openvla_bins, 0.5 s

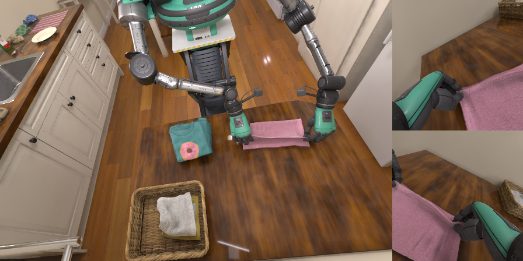R 229 31 828, 43 45 78, 3 86 -52, 0, tips 15 49 121, 23 57 126, 3 55 126, -13 48 122, -28 51 109. L 450 24 778, -5 51 86, -4 -86 51, 0, tips 21 -48 121, 24 -58 126, 4 -49 122, -12 -50 121, -27 -52 109. Base. Camera 1556, -20 -54 -82

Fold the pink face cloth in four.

129 132 128 138 126 127 0 128 128 128 128 128 128 128 128 128 128 128 128 128 128 128 129 132 128 138 127 126 0 128 128 128 128 128 128 128 128 128 128 128 128 128 128 128 128 128 128
